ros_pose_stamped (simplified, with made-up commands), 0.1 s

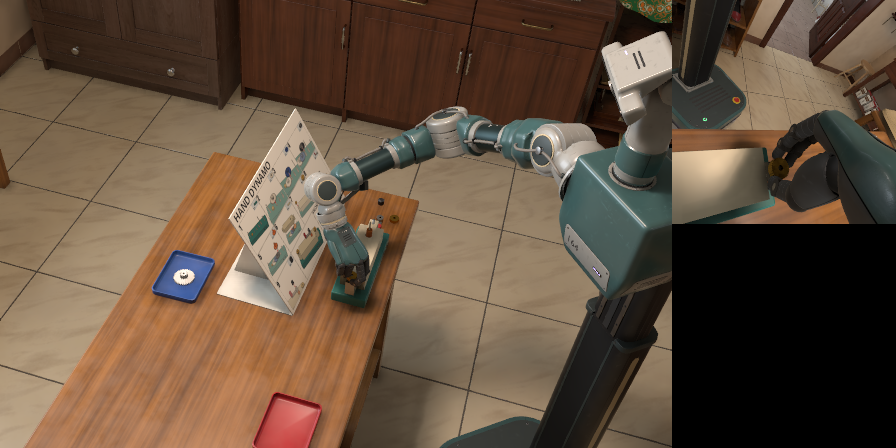R 388 -359 90, 0 -1 -100, -27 96 -1, 17, tips 15 31 124, 24 64 126, 6 64 125, -10 43 55, -22 42 51. Base. Camera 969 752 1481, -31 -64 -70, -92 38 6
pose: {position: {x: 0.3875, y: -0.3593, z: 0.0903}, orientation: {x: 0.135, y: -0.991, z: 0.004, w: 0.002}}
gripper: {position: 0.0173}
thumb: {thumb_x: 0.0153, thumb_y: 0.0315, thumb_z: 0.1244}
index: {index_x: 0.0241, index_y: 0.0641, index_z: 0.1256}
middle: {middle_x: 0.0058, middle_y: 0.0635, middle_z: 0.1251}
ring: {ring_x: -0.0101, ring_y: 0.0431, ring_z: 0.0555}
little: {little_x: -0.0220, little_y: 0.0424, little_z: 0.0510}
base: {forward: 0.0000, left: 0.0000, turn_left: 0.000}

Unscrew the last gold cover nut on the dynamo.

pose: {position: {x: 0.3878, y: -0.3586, z: 0.0906}, orientation: {x: 0.135, y: -0.991, z: 0.008, w: 0.002}}
gripper: {position: 0.0031}
thumb: {thumb_x: 0.0153, thumb_y: 0.0335, thumb_z: 0.1244}
index: {index_x: 0.0241, index_y: 0.0631, index_z: 0.1256}
middle: {middle_x: 0.0058, middle_y: 0.0625, middle_z: 0.1251}
ring: {ring_x: -0.0102, ring_y: 0.0434, ring_z: 0.0553}
little: {little_x: -0.0215, little_y: 0.0420, little_z: 0.0513}
base: {forward: -0.0001, left: 0.0000, turn_left: 0.000}
